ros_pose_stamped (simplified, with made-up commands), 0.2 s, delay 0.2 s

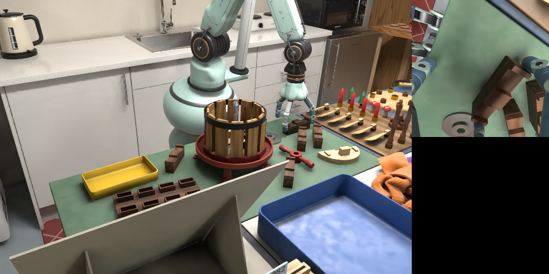R 337 107 30, 4 0 -100, 100 -4 4, 126, tips 0 -74 147, 63 34 147, -59 31 149. Base. Camera 1138 -778 576, -74 48 -47, 54 84 -1
pose: {position: {x: 0.3374, y: 0.1066, z: 0.0300}, orientation: {x: 0.722, y: 0.691, z: 0.013, w: 0.015}}
gripper: {position: 0.1256}
thumb: {thumb_x: 0.0000, thumb_y: -0.0741, thumb_z: 0.1465}
index: {index_x: 0.0634, index_y: 0.0340, index_z: 0.1469}
middle: {middle_x: -0.0586, middle_y: 0.0313, middle_z: 0.1488}
base: {forward: 0.0000, left: 0.0000, turn_left: 0.000}

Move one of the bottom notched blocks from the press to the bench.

pose: {position: {x: 0.3405, y: 0.0964, z: 0.0784}, orientation: {x: 0.743, y: 0.669, z: 0.011, w: 0.014}}
gripper: {position: 0.1270}
thumb: {thumb_x: 0.0000, thumb_y: -0.0757, thumb_z: 0.1465}
index: {index_x: 0.0636, index_y: 0.0347, index_z: 0.1472}
middle: {middle_x: -0.0583, middle_y: 0.0321, middle_z: 0.1489}
base: {forward: -0.0001, left: 0.0001, turn_left: 0.000}
